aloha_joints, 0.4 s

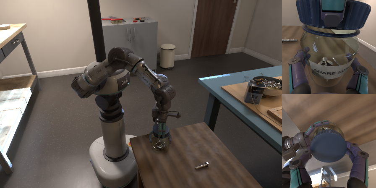R joints 135 -15 -11 80 20 -60 57, 395 -156 767, -4 -2 -100, 42 -91 0, 60, tips 0 -37 96, 8 34 96, -8 34 96. L joints 62 9 90 81 -20 12 -6, 392 -153 698, 46 -87 -17, -88 -47 0, 71, tips 0 40 96, 8 -42 97, -8 -42 97. Torso joints 106. Camera 605 -685 1293, -42 74 -53, 87 49 -2
[1.076, 0.164, 1.565, 1.420, -0.343, 0.209, -0.101, 0.85, 0.000, 0.040, 0.096, 0.008, -0.042, 0.097, -0.008, -0.042, 0.097, 2.358, -0.259, -0.199, 1.399, 0.350, -1.048, 0.988, 0.72, 0.000, -0.037, 0.096, 0.008, 0.034, 0.096, -0.008, 0.034, 0.096, 0.106]

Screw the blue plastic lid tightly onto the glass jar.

[1.077, 0.165, 1.565, 1.422, -0.342, 0.213, -0.100, 0.67, 0.000, -0.001, 0.088, 0.008, -0.005, 0.093, -0.008, -0.004, 0.093, 2.326, -0.341, -0.332, 1.398, 0.542, -1.100, 1.563, 0.54, 0.000, 0.005, 0.083, 0.008, 0.000, 0.088, -0.008, 0.000, 0.088, 0.106]
